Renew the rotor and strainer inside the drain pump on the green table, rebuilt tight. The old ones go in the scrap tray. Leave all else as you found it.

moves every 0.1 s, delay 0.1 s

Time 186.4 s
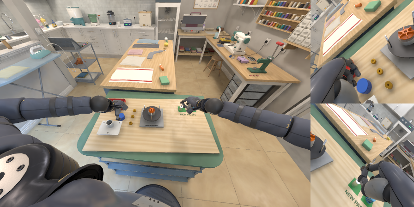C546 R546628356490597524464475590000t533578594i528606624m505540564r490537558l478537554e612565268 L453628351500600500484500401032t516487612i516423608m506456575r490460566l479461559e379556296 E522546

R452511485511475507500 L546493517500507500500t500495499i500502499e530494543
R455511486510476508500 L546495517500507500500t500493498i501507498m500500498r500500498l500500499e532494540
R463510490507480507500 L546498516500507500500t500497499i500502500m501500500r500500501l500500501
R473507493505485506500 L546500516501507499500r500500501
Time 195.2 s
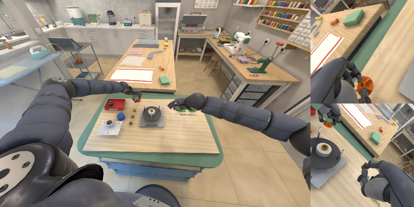C546 R535623349500600500486500599000t533578594i529610622m505540564r490537558l478537554e603564276 L463653403500600499450499413006t519468607i518440610m506455562r490456555l478458551e411565325 E522546

L494524505e510518503
L498516501
L501508500t501477486i505523483
Lt500481489i504520486l500500499
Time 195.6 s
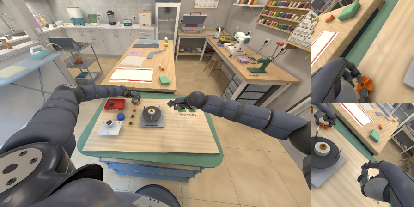C546 R535623349500600500486500599000t533578594i529610622m505540564r490537558l478537554e603564276 L462660405500600500449500414006t519469608i518440610m506455562r490456555l478458551e414570326 E522546

Lt500483490i504518488
Lt500480488i504520486l501500500
R501500500 Lt500478487i505522485
Lt501476485i506523483
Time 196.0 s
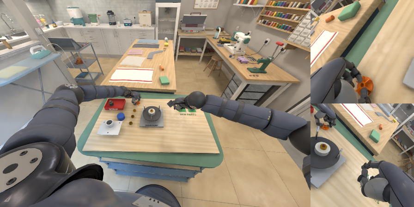C546 R535623349500600500486500599000t533578594i529610622m505540564r490537558l478537554e603564276 L462660405500600500449500414006t519469608i518440610m506455562r490456555l478458550e414570326 E522546

Rt500499502m500500501 Lt501475484i506524481
Rt499485515i499499501m500499513r500501501
Rt494456530i497497502m500511541r500501503l501501501
Rt487429529i496496503m500541557l501501503
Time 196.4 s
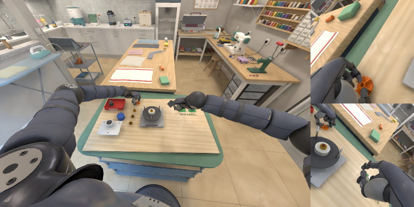C546 R535623349500600500486500599000t532563610i528609622m505538580r490538559l478537554e603564276 L462660405500600500449500414006t519469608i518440610m506455562r490456556l478458550e414570326 E522546

Rt486428514i496497502m501564546r500502505
Rt487449500m501557521r500501504l500501504
Rt493475495m500530503
Rm500511499r500501502
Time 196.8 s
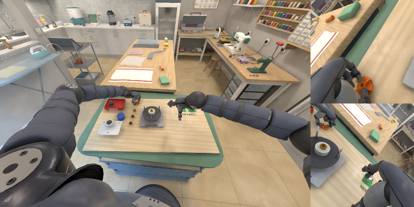C546 R535623349500600500486500599094t517494625i524606624m506600626r490539564l478538558e603564276 L462660405500600500449500414006t519469608i518440610m506455562r490456556l478458550e414570326 E522546

hold
R492500504500499500500t499511501i500491501m500492500 L501501500500501500500t500487493i503514492
R479500509500497500500t500515501i500488501m500488500 L501501500500502500500t500500499i500501500
R466500514500495500500t500514501i500488501m500488500 L500501500500502500500t500502500i500499500
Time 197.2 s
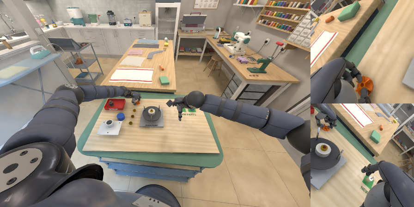C546 R531623351500600500484500599085t515498625i523597626m506598625r490540566l478539559e600564279 L462660405500600500447500415006t519469608i519440610m506455562r490456556l478458550e414571326 E522546

R456500517500493500500t500511500i500489500m500488500 Lt500503500i499497500
R452501519500492500500t500505500i500490500m500489500 L498500500t500504500i499496500
R451503519500492500500t500505500i500497500m500495500 L499499499t499507500i498490499m500501503r500501502l500501501
R452507518501492500500i500497500m500496500e454512515 L500498499t498514500i498481497m500501506r500504504l501503503
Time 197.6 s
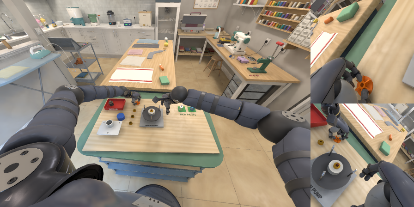C546 R511623358500600499473501596063t515508625i523586626m506585625r490540566l478539559e582565287 L462661404500600500447500415013t519474608i517435610m506455563r490457556l478458551e414571326 E522546

R455511517501493500500t500509500i500497500m500496500e453519511 L501497500t497511500r500502504l500502504
R464515514501494500500t500501500i500499500m500498500e461517506 L500497500t498505499i499493499m500500506r500501507l501502506
R476518509501496500500t500509499i500496499m500495499 L500497500m500500506r500500505
R489515505t500497500i500500499m500501500 L501497500i500502500m500500505r500501504l500501504
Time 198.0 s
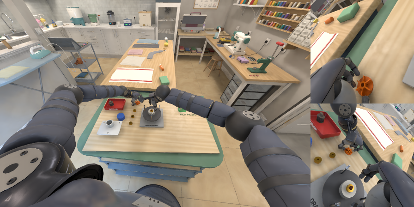C546 R495630364500600500464500593055t515513625i523584626m506582625r490540566l478539559e566571290 L462660404500600500447500415030t516483607i516421608m506456571r490459563l479461557e414570325 E522546

R498507502 L502496500m500500503r500500502l500500502
Ri500502500 L501493499i500501500m500500502r500500502l500500502
L500489499
R500500499 L497483496500498500500
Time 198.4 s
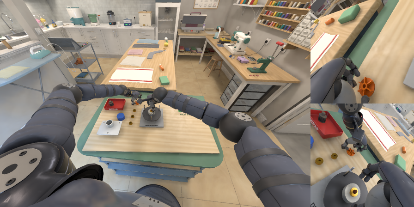C546 R494632365500600500464500593058t515510625i523584625m506583625r490540566l478539559e564572290 L462657404500600500447500415028t516483607i516423607m506456574r490460566l479461559e412569325 E522546

L491477490500494500500
R499500500 L484472482499488500500
L478470474499484500500
R500499499 L476469470500481500500
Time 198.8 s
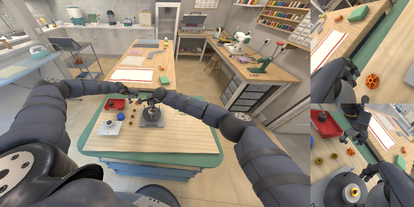C546 R494632365500600500464500593058t515510625i523584625m506583625r490540566l478539559e564572290 L457647399500600500458500409028t516483607i516423608m506456574r490460566l479461560e405561322 E522546

L474469469500479499500
L473469469500478499500
L472471468499478500500
L474474470499480500500
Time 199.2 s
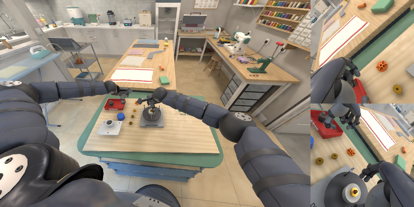C546 R494632365500600500464500593058t515510625i523584625m506583625r490540566l478539559e564572290 L443632383500600501492501400028t516483607i516423608m506456574r490460566l479461560e386556306 E522546

L479479475499484500500
L486486483499489501500
L494495493499494501500
L499500499
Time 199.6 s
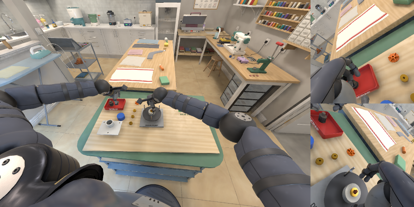C546 R494632365500600500465500593058t515510625i523584625m506583625r490540566l478539559e564572291 L437625376500600501510501401028t516483607i516423608m506456574r490460566l479461560e381555299 E522546

hold
hold
hold
hold
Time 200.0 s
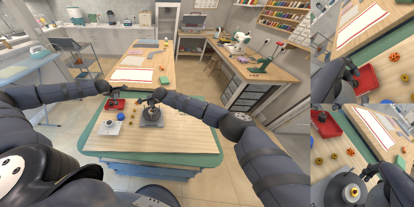C546 R494632365500600500464500593058t515510625i523584625m506583625r490540566l478539559e564572290 L437626376500600500510500401028t516483607i516423608m506456574r490460566l479461560e381555299 E522546

L501499499
L501498499
R500499499 L501499499
R500499499
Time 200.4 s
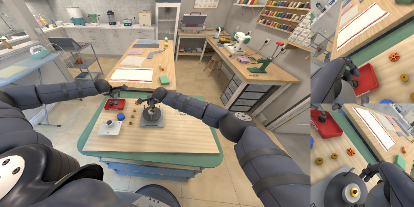C546 R494632365500600500464500593058t515510625i523584625m506583625r490540566l478539559e564572290 L437625375500600500510500401028t516483607i516423608m506456574r490460566l479461560e381555299 E522546

hold
R501501500
R500508501
R500516502500499500500
R499519502
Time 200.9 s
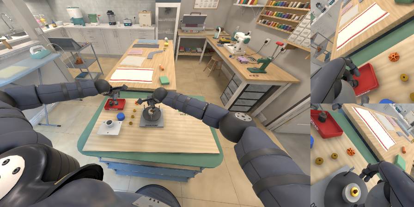C546 R494634365500600500464500593059t515510625i523584625m506583625r490540566l478539559e563574290 L437625375500600500510500401028t516483607i516423608m506456574r490460566l479461560e381555299 E522546

R500518501
R500515500
R500512499
R500508499
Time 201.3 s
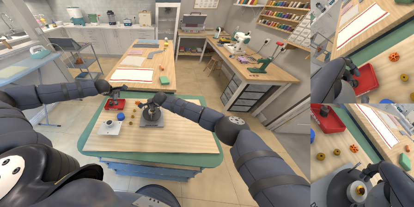C546 R494641366500600500464500593059t515510625i523584625m506583625r490540566l478539559e561577289 L437625375500600500510500401028t516483607i516423608m506456574r490460566l479461560e381555299 E522546

hold
hold
Rt500502500i500497501m500497500
Rt500511500i500489501m500489500
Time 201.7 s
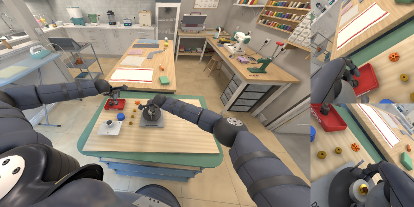C546 R494643366500600500464500593058t515510625i523584625m506583625r490540566l478539559e561578289 L437625375500600500510500401028t516483607i516423608m506456574r490460566l479461560e381555299 E522546

Rt500504499i500498500m500498499
Rt500501500i500499500m500498500
Rt500503500i500495500m500496500
Ri500495500m500495500
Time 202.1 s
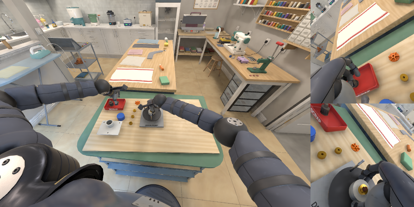C546 R494643366500600500464500593047t515515625i523578626m506577625r490540566l478539559e561578289 L437625375500600500510500401028t516483607i516423608m506456574r490460566l479461560e381555299 E522546

Ri500494500m500495500
Rt500503499i500498499m500498499
Rt500510498i500495499m500495499r500500499l501500499
Rt501517497i499492498m500493498r500500497l501501497
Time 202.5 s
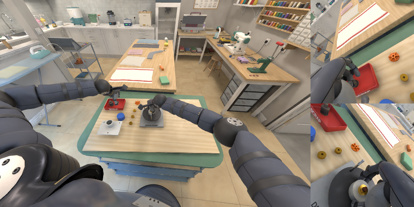C546 R494643366500600500464500593043t515517625i524574626m506575625r490540566l478539559e561578289 L437625375500600500510500401028t516483607i516423608m506456574r490460566l479461560e381555299 E522546

Rt501518497i499492499m500492498
R500493500t501518497i499491499m500491498r500500497
R500484500r500500497l500500498
R501479500l500500498
